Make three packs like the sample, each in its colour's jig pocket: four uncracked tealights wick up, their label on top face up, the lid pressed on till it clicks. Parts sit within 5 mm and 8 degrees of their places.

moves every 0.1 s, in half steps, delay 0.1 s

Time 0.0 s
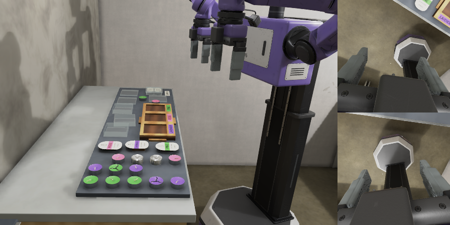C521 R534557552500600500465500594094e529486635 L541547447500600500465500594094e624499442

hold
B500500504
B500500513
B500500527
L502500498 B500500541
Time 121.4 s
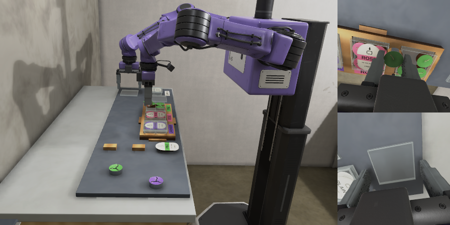C521 R454606604500600500400500496094e522516639 L484598531500600499494501600035e518518459

L507510528
hold
hold
hold
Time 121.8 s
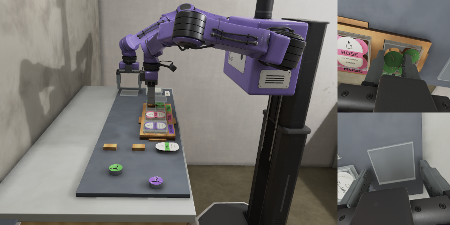C521 R454606604500600500400500496094e522516640 L486600539500600500494500600035e516519465

hold
R500520502 L502506500
R500536502 L504512498
R500540502 L504520498
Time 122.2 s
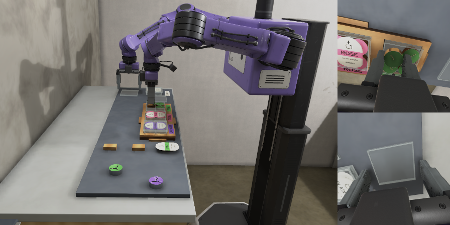C521 R454607604500600500400500496094e522516639 L486600539500600500494500600035e516519465

R500528502 L502524498
R500514502 L500520500
L500514500
hold
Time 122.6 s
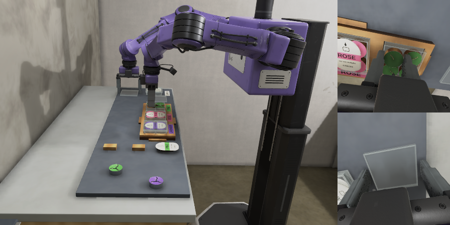C521 R454612604500600500400500496094e521518639 L486604539500600500494500600035e516521465

hold
hold
R500500500500500500482 L500500500500500500510
L500500500500500500507
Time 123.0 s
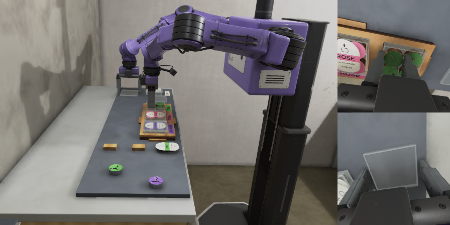C521 R454612604500600500400500496094e521518639 L486604539500600500494500600038e516521465

hold
hold
R500496498 L500496500
R500474498 L500474500
R500454500 L500454500e504480490
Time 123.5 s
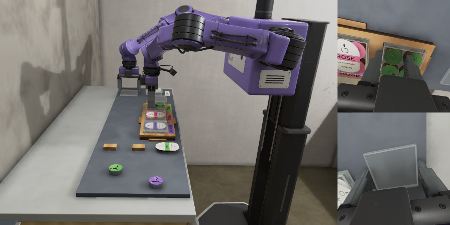C521 R454612604500600500400500496084e521518639 L486604539500600500494500600042e516521465

R500454500 L502454498
R502470500 L502470498
hold
hold
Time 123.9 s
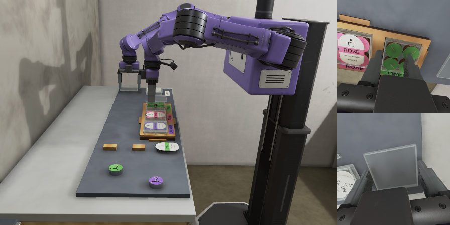C521 R455605604500600500400500496084e522516639 L486598538500600500494500600042e517518464

hold
hold
R511468474 L510500460
R520442447 L520500419e516488421
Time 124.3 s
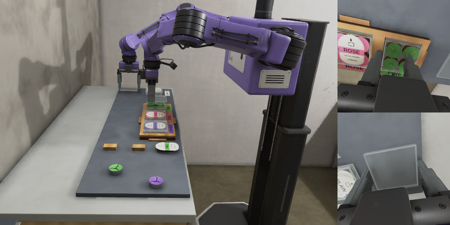C521 R455605604500600500400500496084e522515639 L486598538500600500494500600042e517518464

R536440410e501462484 L528500379e527484385
R550460380e489466471 L532498361502500500521e538488372
R558484365e478472457 L533500355e548490370
R560496361e472472447 L533500355e558494373
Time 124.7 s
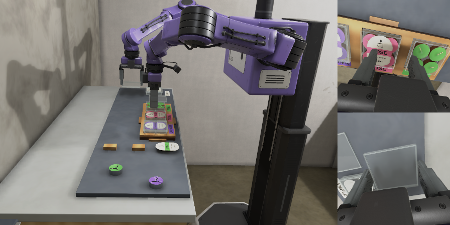C521 R460597590500600500400500496084e522510638 L490598521499600500494500600063e520516450

R560500361500498500500e469474437 L533500357e568498377
R560500361e467474428 L535500357498502498500e578504381
R563500359e468476420 L535500357e587510386
R563500359e468478414 L535500355e597514392
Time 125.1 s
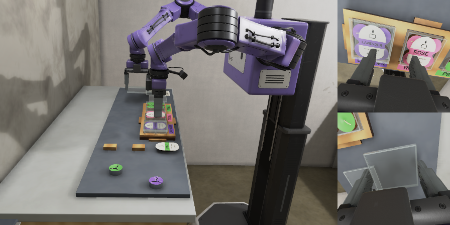C521 R469597568500600501400500496084e518506628 L495598498500600501494499600063e530515430

R561500359e470482409 L535500355e605518399
R561500359e472484403 L535500355e614524405
R561500359e477488397 L532508359e616532417
R561500359e481492393 L532518367
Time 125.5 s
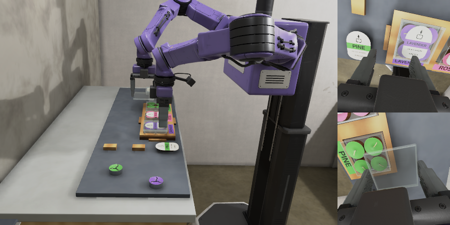C521 R479597546500600501400500496084e513502614 L500597476500600501495499600063e546518413

R560502361 L525536397
R558506367 L517548433498502500500
R547520392498498500500 L508542466
R536532420 L503526486
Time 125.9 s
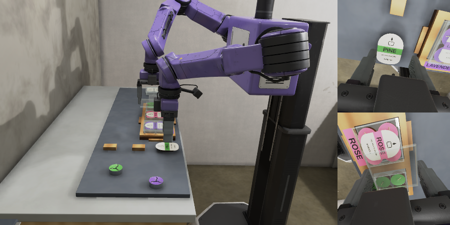C521 R488598524500600501400500496084e510501596 L504603460500600501495499600063e561524404

R520530455
hold
R504508494
hold
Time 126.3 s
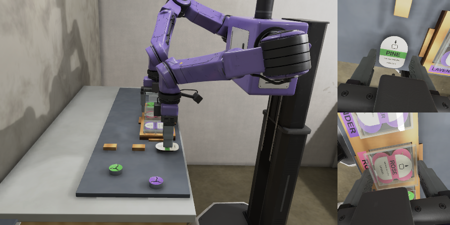C521 R492602516500600500400500495084e510503586 L504605459500600500496500600063e562525403

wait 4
R498500502
hold
hold
hold
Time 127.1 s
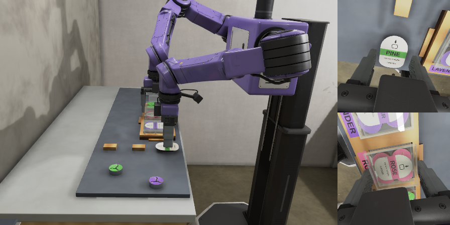C521 R492602516500600500400500495084e509504586 L504605459500600500496500600063e562525403

hold
R500504500
R500508500500502500500
R500512500
R500514500
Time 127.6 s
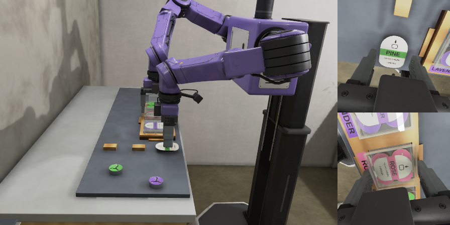C521 R492603516500600500400500495084e509504586 L504605459500600500496500600063e562525403

R500516500e494514500
R502516500
R502518500
R500522502
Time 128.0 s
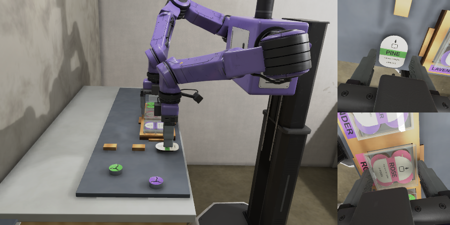C521 R492604516500600500400500495084e509505586 L504605459500600500496500600063e562525403

R500528502
R500532502
R498500500500500500500
R498498500
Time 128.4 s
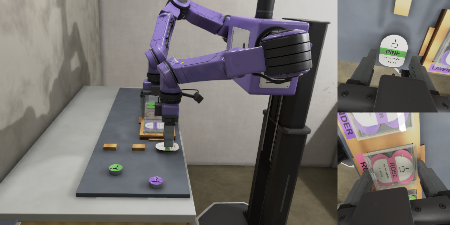C521 R492606517500600500400500496085e508506586 L505605459500600500496500600063e562525403

R498488498500500498500
hold
R500494500500500502500
hold
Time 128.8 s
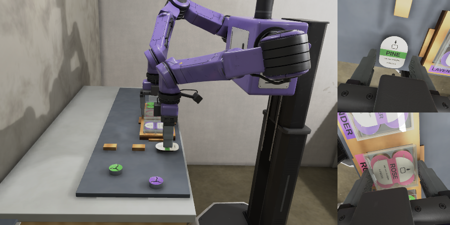C521 R491605516501600500400501496084e509506586 L504605459500600500496500600063e562525403

hold
R502500502500500502500 L498518500
R502500502 L500532498
L500534498
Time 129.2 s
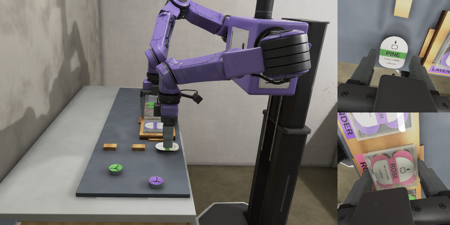C521 R492604516500600500400500495084e509505586 L504607459500600500496500600063e561525403

L500524498
L500512500
hold
hold
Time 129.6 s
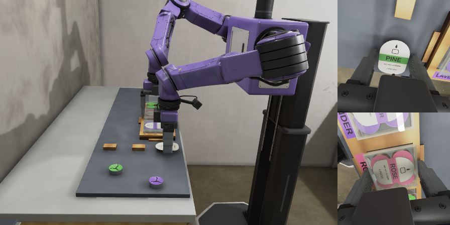C521 R492604516500600500400500496084e509505586 L504610459500600500496500600063e561526404

L500500500500498500492
hold
hold
hold
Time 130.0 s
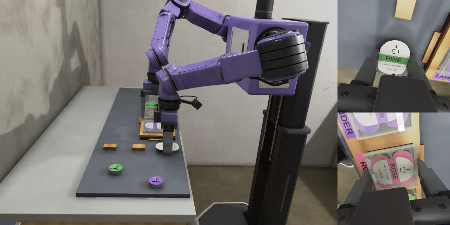C521 R492604516500600500400500496084e509505586 L504610459500600500495500600055e560526404

hold
hold
R500500500500500500510 L500500502500500500497
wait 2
L500500500
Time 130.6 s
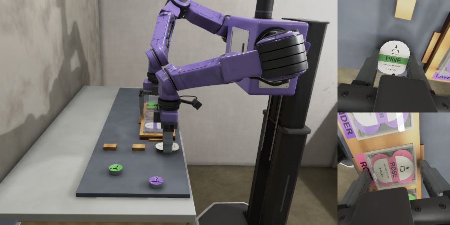C521 R492604516500600500400500496094e509505586 L504610459500600500495500600053e560526404

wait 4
R500486500 L500486500
R500462500 L500462500
R501450522 L499440514
R501460564e509470564 L496426540
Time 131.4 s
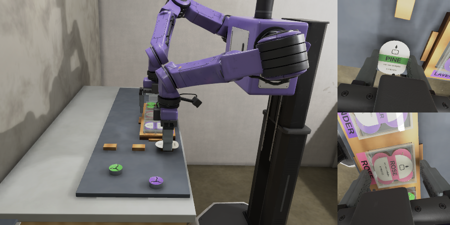C521 R491602516500600500400500495094e509504586 L504607459500600500495500600053e561525404

R501478606500498500500e510476597 L491434572e455466528
R498492634e515482617 L483456603e422464544
R497498644e522486623 L480480623e403468564
R499498646e532490626 L478494633e392470577
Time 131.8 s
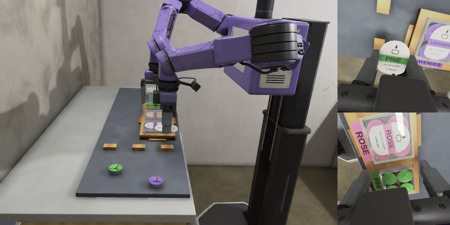C521 R491598532499600499400499495094e511499599 L502598470500600500495500600053e556520406

R501500646502498498500e540496626 L480498635e394474587
R501498646e548504626 L480500637e400480596
R501498646e556510625 L480498639e407486602
R499500648e566516625 L480500639e415490606
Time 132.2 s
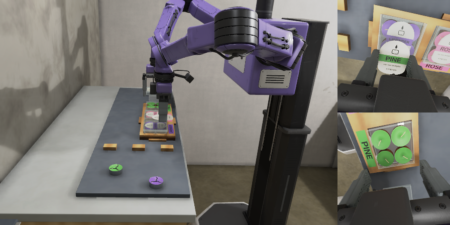C521 R491597555500600500400500494094e517498619 L499597491500600499495501600053e539516420

R499506646e571524619 L480500639e425494611
R500516640502498500500e573534609 L478500637e433498615
R501530618 L480500637e443502615
R502548584 L478500637e450508620
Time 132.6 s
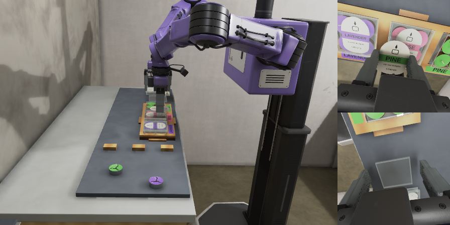C521 R491598577500600499400500494094e527502639 L495597513500600499495501600053e526514437

R502550550 L478502635e458512620
L478506631e466518621
L481514615e475524609
R500504502500500500500 L486526589
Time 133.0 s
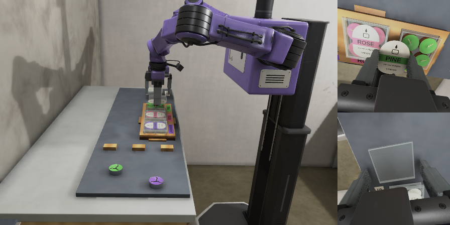C521 R491605586500600500400500493094e532507645 L492598534500600499495501600053e518515456

L491530558
L495522530
hold
L498504502
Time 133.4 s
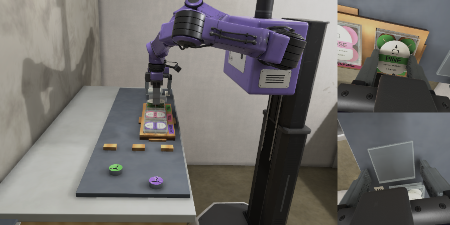C521 R491605586500600500400500493094e532507646 L491602543500600499495501600053e516519468

hold
hold
R500522502 L500504500
R498540502 L498506500
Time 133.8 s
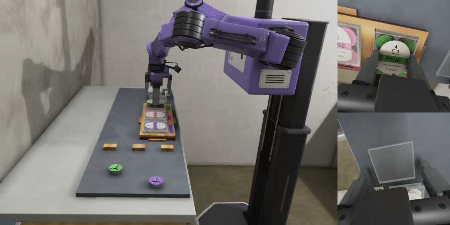C521 R491606586500600500400500493094e531507646 L491602544500600500495500600053e516519468

R498544502 L498510498
R498532500 L498512498
L500510498
L502506500
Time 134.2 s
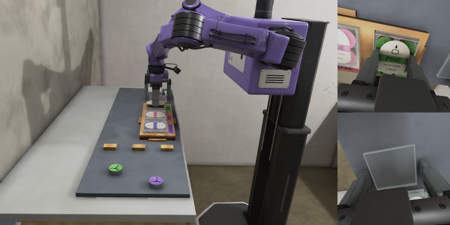C521 R491611586500600500400500493094e529509644 L490603543500600500495500600053e516520468

hold
hold
R500500500500500500482 L500500500500500500506
hold
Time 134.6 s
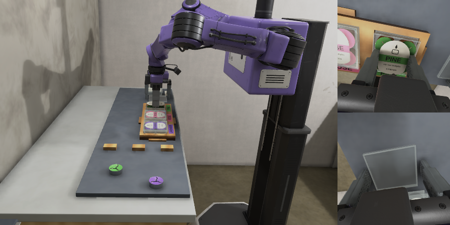C521 R491612586500600500400500493094e529509644 L490604543500600500495500600057e516520469

L500500500
hold
R500496500 L500496500
R500474500 L500476500
R500448496 L500448496e504476490
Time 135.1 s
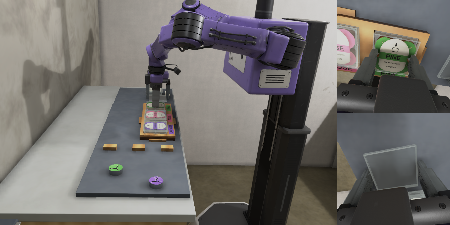C521 R491612586500600500400500493084e529509644 L490604543500600500495500600059e516520469

R501426476 L499420482e509460474
R500418450 L500406460e516448451
R500434414 L499420424e519456425
R499460384 L499448392500500500535e527466399
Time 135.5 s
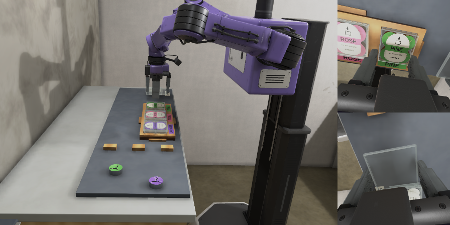C521 R491601582499600500400499493084e531505644 L490592540500600500495500600059e517515465

R498484366500502498500 L496476368e531484383
R499496358 L495492356e540494378
R499502358 L497498354e546502378
R500508364498502500500 L499500354e553506382
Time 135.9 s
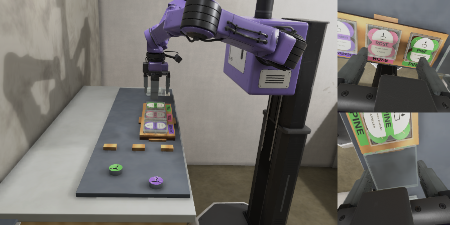C521 R490597562500600501400500494084e522499629 L490587520499600501495499600094e522511448

R501522388 L499500354e559512389
R502532418498502502500 L499502354e567514393
R500530454 L497502354e573516399
L497502354e576518407
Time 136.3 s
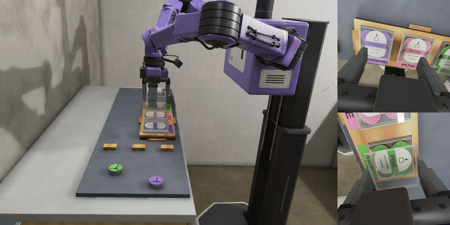C521 R490601544500600501400500495084e513500610 L489587495499600501495499600094e534513426

L497500356e578524415
L499500354
L499502352
L497502352
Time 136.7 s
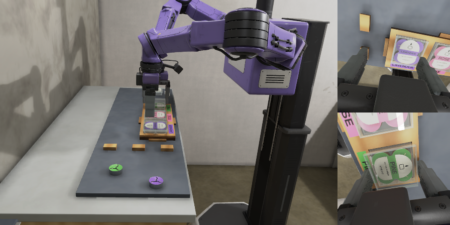C521 R490602543500600500400500495084e512500609 L489587475499600501495499600094e543516416

L497502354e576524449
L496502360e570528457
L498500378e560526467
L498500402
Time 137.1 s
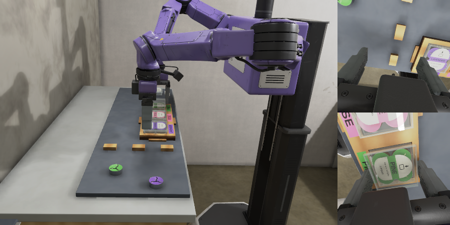C521 R490602543500600500400500495084e512500609 L488587450500600501495499600094e558521405

L501500438
L499500468
L501500488
hold
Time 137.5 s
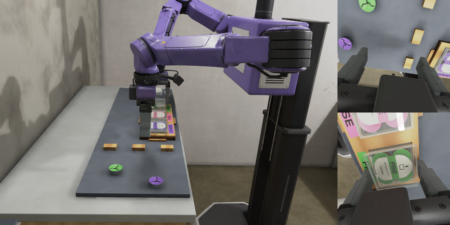C521 R490602543500600500400500495084e512500609 L488587442500600500495500600094e562522404

hold
hold
R502502498
R500508500
R500512500
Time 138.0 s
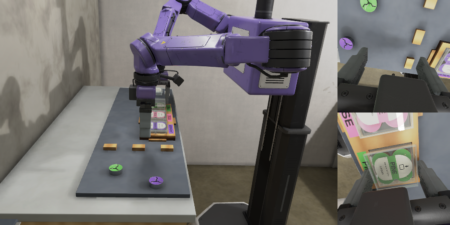C521 R490602543500600500400500495084e512500609 L488587442500600500495500600094e562522403

R500516500
R500516500
R500516500
R500516500
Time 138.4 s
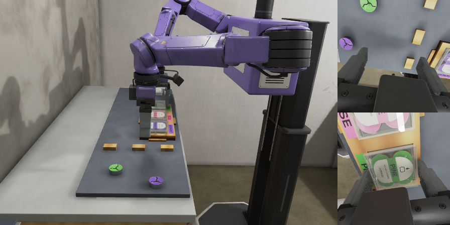C521 R490604543500600500400500495084e512501609 L488587442500600500495500600094e562522403

R500520500
R500524500
R498524502
R500522502
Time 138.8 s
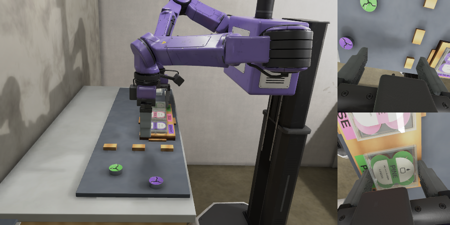C521 R490606543499600500400499495084e511502608 L488587442500600500495500600094e562522403

R500524502
hold
R498502500
hold
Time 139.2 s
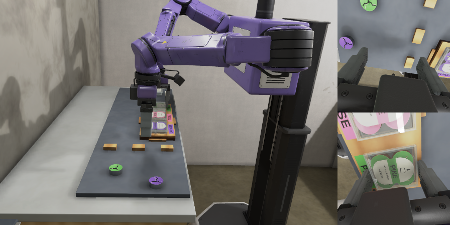C521 R490606543499600499400499495084e511502608 L489587442499600500495500600094e562522403

hold
hold
hold
hold
R500500500
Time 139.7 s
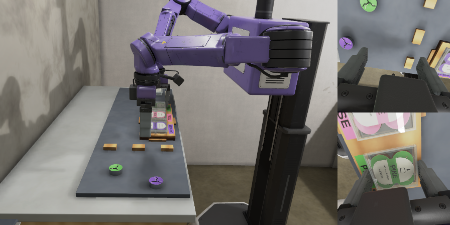C521 R490606543500600500400500495084e511502608 L488587442500600500495500600094e562522403

hold
hold
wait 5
R500500500500500500510
hold
